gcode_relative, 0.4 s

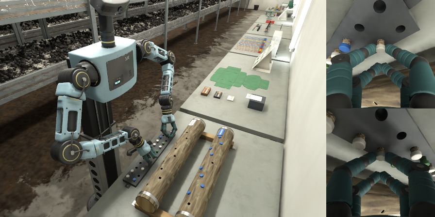R 309 -37 45, 35 35 -87, -71 71 0, 10, tips 19 -13 131, 19 13 131, -19 5 130, -19 -7 130. L 310 173 44, 36 -35 -87, 70 71 0, 10, tips 18 13 131, 19 -13 131, -19 -4 130, -19 7 131. Base. Camera 720 -733 898, -38 74 -55, 88 47 3

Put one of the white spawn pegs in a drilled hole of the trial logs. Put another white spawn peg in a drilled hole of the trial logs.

T1 G91 G1 X13.7 Y0.6 Z46.3 A0.1 B0.6 C0.0 S0.0
T2 G91 G1 X8.2 Y-1.4 Z45.6 A-0.2 B-2.0 C0.0 S0.0
